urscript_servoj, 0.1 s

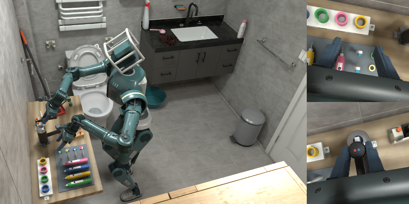R joints 87 -4 -77 71 -129 90 70, 575 90 188, 56 0 -83, 1 -100 1, 28. L joints 94 69 -90 119 64 -69 -128, 510 291 168, 60 -1 -80, -5 -100 -2, 60. Torso joints 410. Base. Camera 467 1479 1492, -30 -70 -65, -94 33 9
servoj([1.5246, -0.0711, -1.3522, 1.2355, -2.2596, 1.5777, 1.2215]) # right
rq_move(190) # right
servoj([1.6351, 1.2048, -1.5754, 2.0837, 1.1115, -1.2063, -2.2294]) # left
rq_move(116) # left
set_torso([0.410])
set_base([0.000, 0.000, 0.0000])

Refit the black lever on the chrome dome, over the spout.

servoj([1.5247, -0.0907, -1.3566, 1.1534, -2.2630, 1.5314, 1.1762]) # right
rq_move(255) # right
